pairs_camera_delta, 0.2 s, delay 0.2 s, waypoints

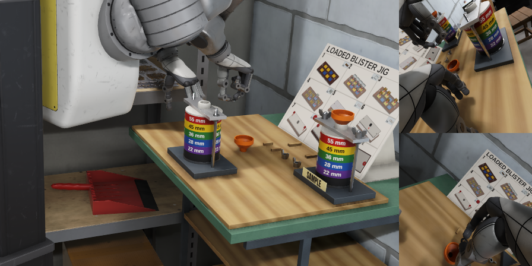R 89 -90 1790, -3 92 38, 83 -19 52, 1, tips 18 39 122, 19 64 124, 7 48 68, -11 46 60. L -58 -68 1917, -5 94 35, -80 -25 54, 64, tips 12 -11 134, 25 -91 136, 7 -91 135, -11 -92 131. Base. Camera 685, 6 -94 -34

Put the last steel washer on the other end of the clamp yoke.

R: position x=-70 y=-39 z=-49 rotation rx=-0.9 ry=+0.0 rz=-0.1 grip=-1 thumb thumb_x=+0 thumb_y=+6 thumb_z=-2 index index_x=+1 index_y=-6 index_z=-3 middle middle_x=+0 middle_y=+0 middle_z=+0 ring ring_x=+0 ring_y=-1 ring_z=+1 | L: position x=+0 y=-1 z=+0 rotation rx=+0.1 ry=-0.4 rz=+0.1 grip=+1 thumb thumb_x=+0 thumb_y=+0 thumb_z=+0 index index_x=+0 index_y=+0 index_z=+0 middle middle_x=+0 middle_y=+0 middle_z=+0 ring ring_x=+0 ring_y=-1 ring_z=+0 | base forward=+0 left=+0 turn_left=+0.0
